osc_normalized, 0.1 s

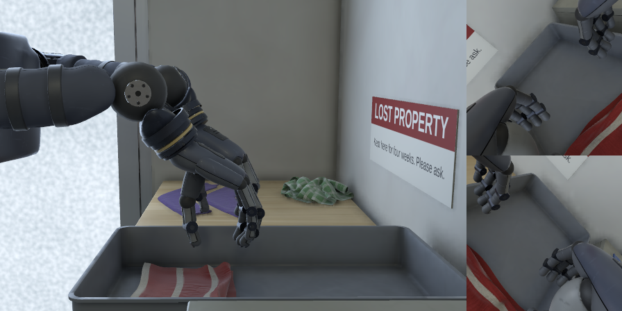R 674 -250 138, 0 0 -100, 85 52 0, 45, tips 15 17 124, 21 77 125, 4 77 126, -13 77 122, -27 80 110. L 629 -97 139, 0 0 -100, -100 -3 0, 45, tips 15 -17 125, 21 -77 126, 4 -77 125, -12 -77 122, -28 -80 109. Base. Camera 899 -902 355, -29 94 -15, 96 30 0

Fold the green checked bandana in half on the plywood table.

[0.000, -0.001, 0.035, 0.000, 0.000, 0.000, 0.06, 0.000, 0.000, 0.000, 0.000, 0.000, 0.000, 0.000, 0.000, 0.000, 0.000, 0.000, 0.000, 0.000, 0.000, 0.000, 0.000, 0.001, 0.038, 0.000, 0.000, 0.000, 0.05, 0.000, 0.000, 0.000, 0.000, 0.000, 0.000, 0.000, 0.000, 0.000, 0.000, 0.000, 0.000, 0.000, 0.000, 0.000, 0.000, 0.000, 0.000]
